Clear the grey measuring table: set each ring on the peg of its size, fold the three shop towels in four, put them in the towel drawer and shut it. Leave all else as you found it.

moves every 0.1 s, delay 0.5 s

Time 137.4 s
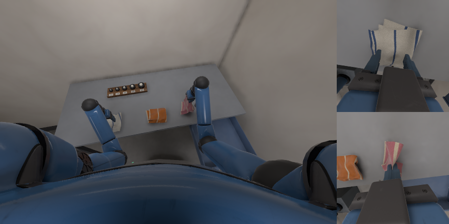C560 R541668369492598520598504521003e552643284 L394685336496600507598503521064e437651267

R528522506493499508500
R528522506493499508500
R527521506494499508500
R525519505494499507500
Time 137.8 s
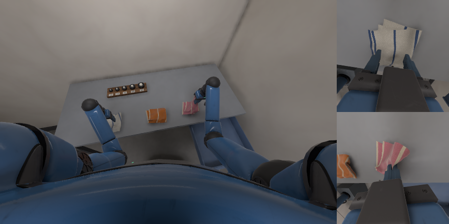C560 R553677371478597509596520521003e559641289 L394685335496600507598503521064e436651266

R517512503496499504500
hold
R500500499500500500500
hold
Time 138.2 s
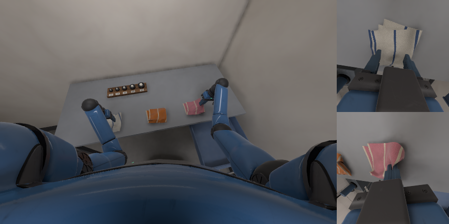C560 R565687374466594497592534520003e568634298 L394685335496600507598503521064e436651266

R500500499
hold
hold
R500498500500500500523 L500500500500500500497
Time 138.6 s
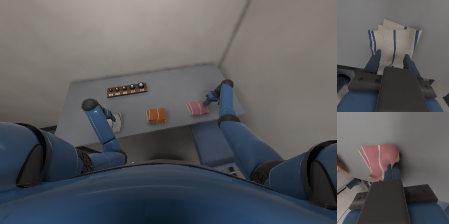C560 R572693375459591491589542519003e574626305 L394685335495600507598503521064e436651266

R501496500
R501496500
R502494500500500500540
R506483501500500498540
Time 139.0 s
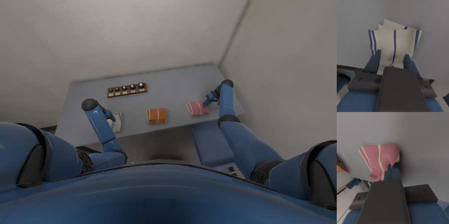C560 R573693375459591491589542519003e574626305 L394685335496600507598503521064e436651267

R508474501500500495540
R500481500502500490532
R488494497503500486500
R481501496503500484500
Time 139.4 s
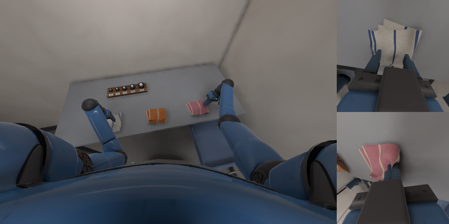C560 R573692375459591491589542519003e574626305 L394685335496600507598503521061e436651266

R480503496503500483500
R480503496503500483500
R481502496503500484500
R489501497502500490500
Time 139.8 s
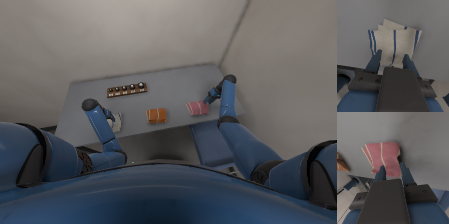C560 R574684376467594493592534519048e572628303 L394685335495600507598503521061e436651266

R496500499
hold
hold
R498513497500501501500 L501513502497499498500
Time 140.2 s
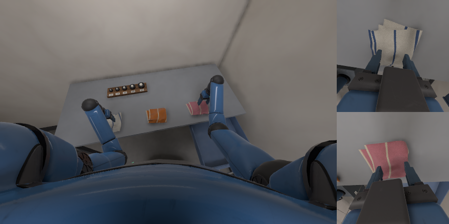C560 R566685374492600498598509520062e562635296 L394685335496600507598503521061e437651266

R496525495500503500500 L502525504494499496500
R497525496500503500500 L502524503495499497500
R498518499 L500518502498499499500
R499514499500501500500 L500513501
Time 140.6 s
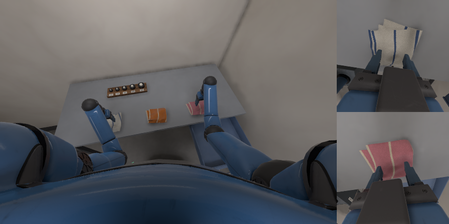C560 R563685373501600500598499520062e558637295 L394685336496600507598503521061e436651267

R500510499 L501510500
R500506499 L501506499
R500505499500500500490 L501505499500500499490
R500505499499500500490 L500506500499500499490
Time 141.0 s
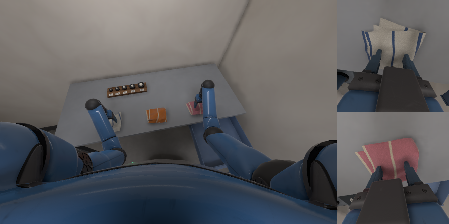C560 R562693372500600499599500517062e558638293 L395693337499600501598500522061e435650269

R500505499499500500490 L501505500499500499490
R500505499499500500490 L501505499
R500505499499500501490
R500505499499500501490
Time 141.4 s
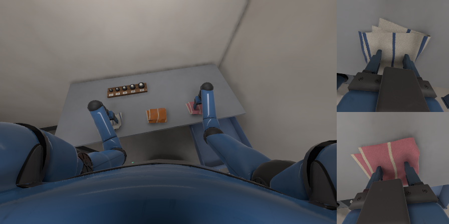C560 R562696373500600500599500516062e557639293 L394696338499600501597501522062e435650270

R499505499499500500490
R499505499499500500490
R499505499499500500490
R499505499499499500490 L501505500500500498490
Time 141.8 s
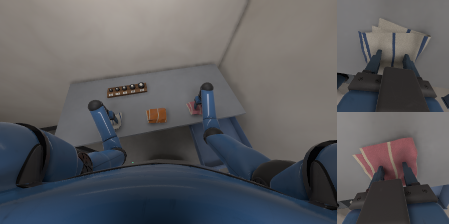C560 R562696373501600501599499516053e557639293 L394696338498600500597502522062e435650270

R499505499499499501490 L501505500500500498490
R500505499499500501490 L502505500500500498490
R500505499499500500490 L502505500500500499490
R499505499498500500490 L501506500500500499490
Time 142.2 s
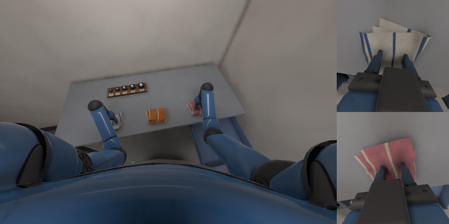C560 R562696373501600501599499516040e557639293 L394696338498600500597502522052e435650270

R499505499498500500492 L501505500500500499490
R499505500499500501493 L502505500500500499490
R500506500499500501494 L502506500500500499490
R500506500499500500495 L502506500500500499492
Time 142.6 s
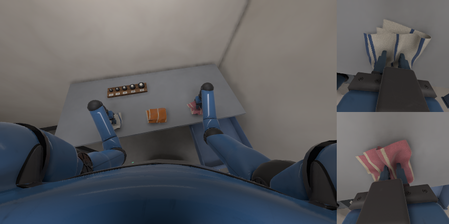C560 R562696373500600501599500516022e558639293 L394696338499600500597501522033e435650270

L502506500500500499492
hold
L501506499
hold
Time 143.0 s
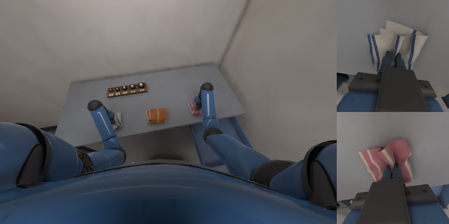C560 R562696373500600501599500516010e558639293 L394696338499600500597501522015e435650270

hold
hold
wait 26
R501504499 L501505499
R501500499 L501501499
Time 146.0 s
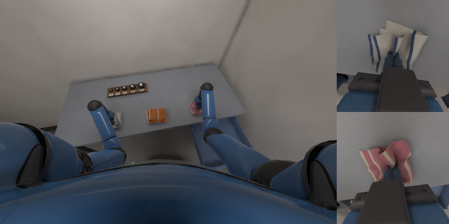C560 R562696373500600500599500516006e557639293 L394696338499600500598501522008e435650270

R501496500 L501497499
R500496500 L501497500
L500498500500500500495
L500499499
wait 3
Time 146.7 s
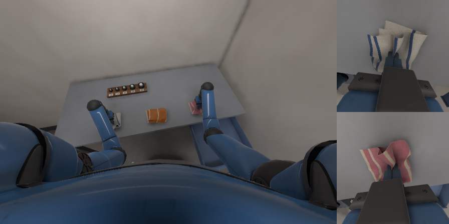C560 R562695372500600500599500516006e558639292 L395695337500600500598500522005e435650269

hold
hold
hold
hold
hold
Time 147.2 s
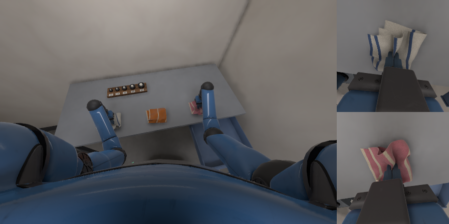C560 R562695372500600500599500516006e557639292 L395695337500600500598500522005e435650269

L500504500
L500508500500500500517
L500506500
hold
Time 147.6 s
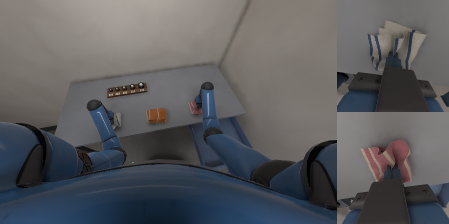C560 R562695372500600500599500516006e558639292 L395695337500600500598500522003e435650269

hold
L499505500500500499516
hold
hold
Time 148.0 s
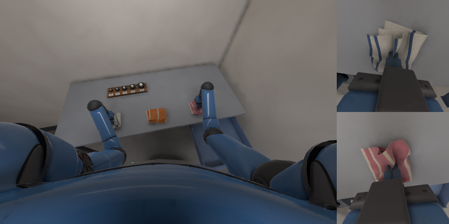C560 R562695372500600500599500516006e557639292 L394696337499600500597501522004e435650269

hold
L500505499500500500517
hold
hold
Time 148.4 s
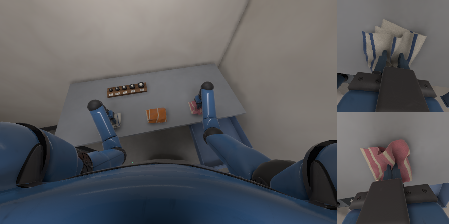C560 R562695372500600500599500516006e557639292 L394696337500600500597500522035e435650270

hold
L499504499501500499514
hold
hold
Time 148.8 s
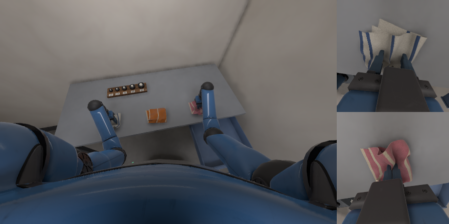C560 R562695372500600500599500516006e557639292 L395696337499600500597501522052e435650270

hold
hold
L500505499
L500506499
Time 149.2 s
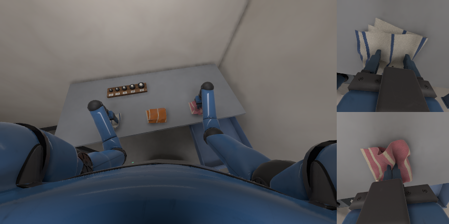C560 R562695372500600500599500516006e557639292 L394696337499600500597501522065e435650269

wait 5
L498497501500500498490
L496489503
L494490506
L494496507
L495503506
L497507504
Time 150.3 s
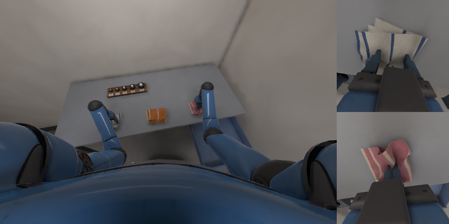C560 R562695372500600500599500516006e557639292 L394696337498600500597501522066e435650269

L498510502
L499512500
L500508499
hold
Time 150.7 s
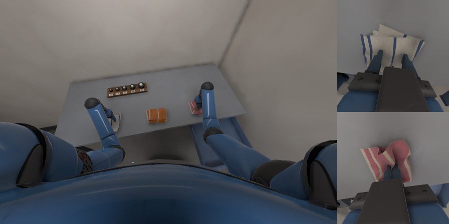C560 R562695372500600500599500516006e558639292 L392693339500600500597500523055e433649272

hold
hold
hold
hold
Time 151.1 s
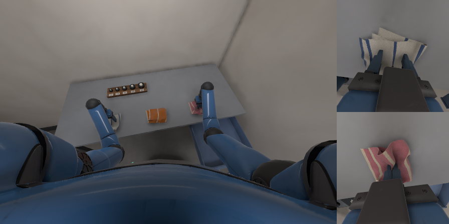C560 R562695372500600500599500516006e557639292 L391696341500600501597500523055e432649273

hold
hold
L501506499499500499490
L501506499499500499490
L500506499500500499490
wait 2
L501506500499500500490
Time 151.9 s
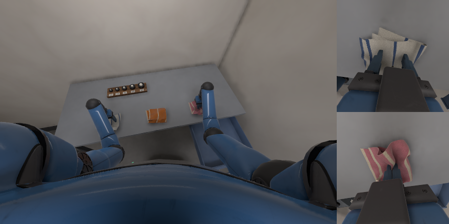C560 R562695372500600500599500516006e557639292 L391696341499600501597500522055e432649273

L501506500499500500490
L501506499500500499490
hold
L501506499499500499490
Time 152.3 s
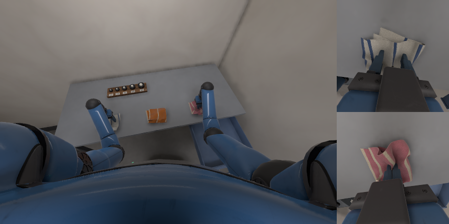C560 R562695372500600500599500516006e557639292 L391696341500600501597500523046e432649273

L501506499499500499490
L501506500499500500490
L501506499499500500490
L500506499500500499490
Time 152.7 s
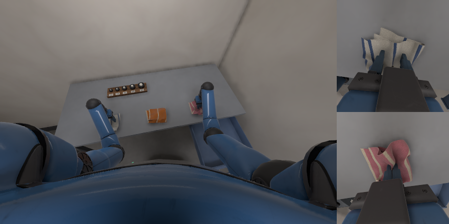C560 R562695372500600500599500516006e557639293 L391696341499600501597500522044e432649273

L500506499500500499490
L500506499499500500491
L501506499499500500493
L501506499499500499493
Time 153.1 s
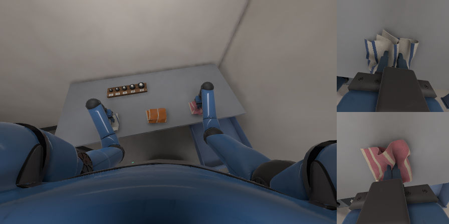C560 R562695372500600500599500516006e557639293 L391696341499600501597501522027e432649273

L501505499499500499494
L500500499499500500494
L500495499500500500494
hold
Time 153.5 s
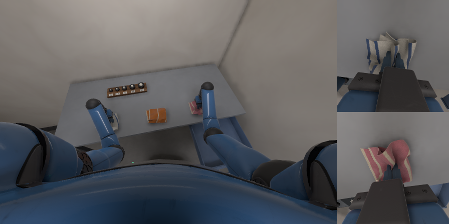C560 R562695372500600500599500516006e557639292 L391696341499600501597500522014e432649273

hold
L501499500
hold
R500492500 L500491500502500501500
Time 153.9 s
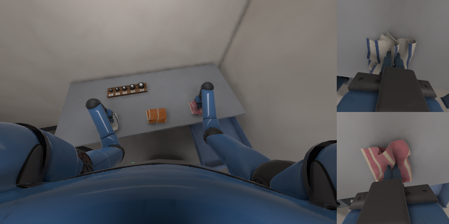C560 R562695372500600500599500516006e557639292 L391696340499600500597500523013e433649273

R500480500501500500500 L500480500504500503500
R500472500 L500473500506500504495
R500471499501500500500 L500471499507500504500
R501471500501500500500 L500472499507500504500
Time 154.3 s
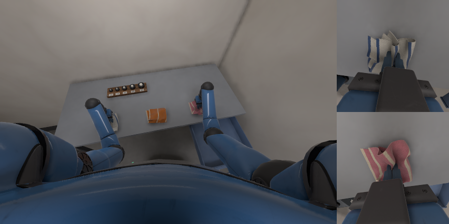C560 R562695372500600500599500516006e557639292 L391695340500600501597500523012e433649273

R500472500501500500500 L500472500507500504500
R500481500 L500481500
R500492500 L500493500501500501500
hold
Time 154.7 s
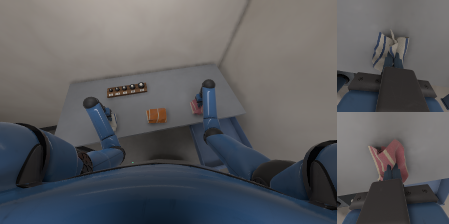C560 R562688372500600501599499516006e558639292 L392687340496600506597503523008e434649270

L500500500
hold
R500500500
hold
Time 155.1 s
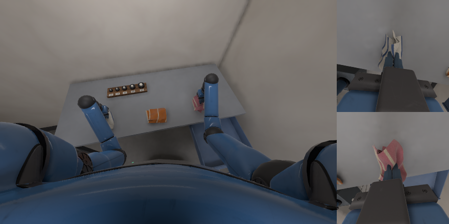C560 R562676372500600502599499516006e558638293 L392676340491598515597506523007e435650269

hold
hold
hold
hold
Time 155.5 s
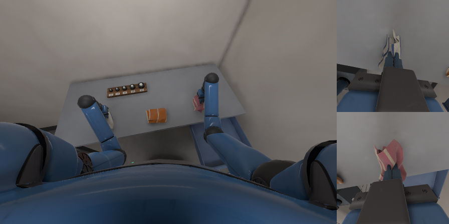C560 R562676372500600502599499516006e558638293 L391676340490598516597506523006e435650268

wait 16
R498486514502495500500 L513485505505500502500
R495475529503490500500 L528473510509499504500
R494483537500487500500 L540480513507499502500
R493497540496486500500 L547494514504499499500
R495501529496490500500 L554500516502498498500
L560501517502498497500
R499500501500499500500 L563500516501498495500
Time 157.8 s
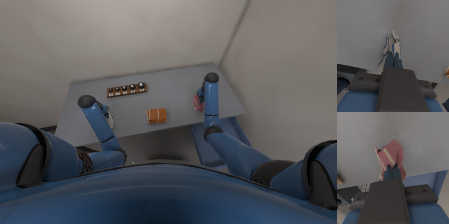C560 R562674374500600503598499519006e558637295 L394673341489598519597506523006e436650268

L564500515500499494500
L564500516500499495500
L564501517500498495500
R500500500 L565501518499498494500
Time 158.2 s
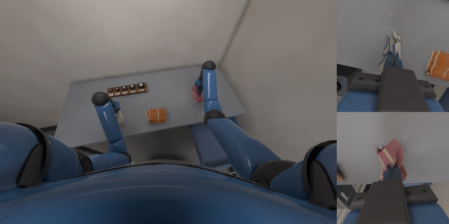C560 R559670389500600500593500536006e557623310 L414668347487596526596506526006e442651266

L565501518498499494500
L564501516497499495500
L564500515495499496500
L564500516494498496500
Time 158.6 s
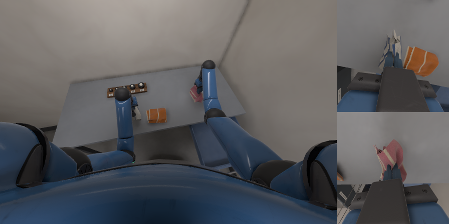C560 R559670390500600500593500537006e557623311 L442669355493596526596499529006e447651270

L564500516493498497500
L562500515492498498500
L560500514490498500500
L557500513490499501500
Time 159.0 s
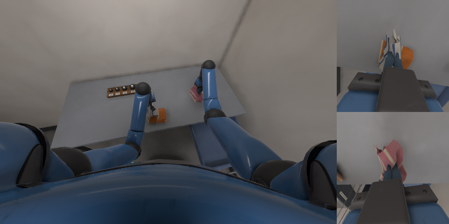C560 R559670390500600500593500537006e557623311 L470669362499597523595494531006e454648279

L553499513492499501500
L536499508495499500500
L514499503
L501499501
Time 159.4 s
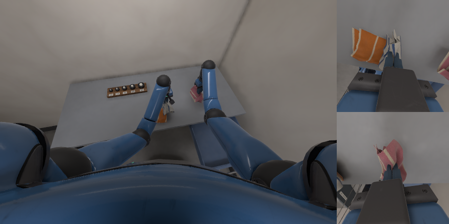C560 R559670390500600500593500537006e557623311 L498670369502599513593494535006e467639293

hold
hold
hold
hold
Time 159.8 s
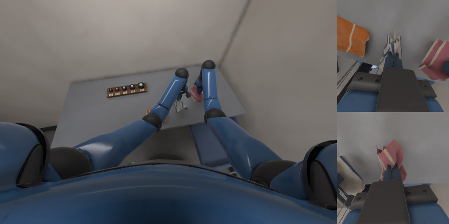C560 R559670390500600500593500537006e556623311 L519670374499600500593501537006e480625305

hold
hold
B499499499
B495494495
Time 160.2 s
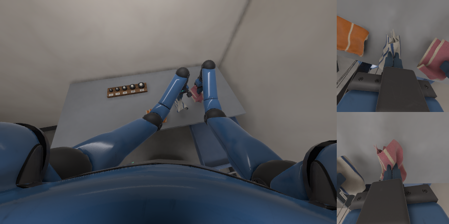C560 R559670390500600500593500537006e557623311 L520670374500600500593500537006e481625306

B489486488
B482478482
B475471477
B471467473
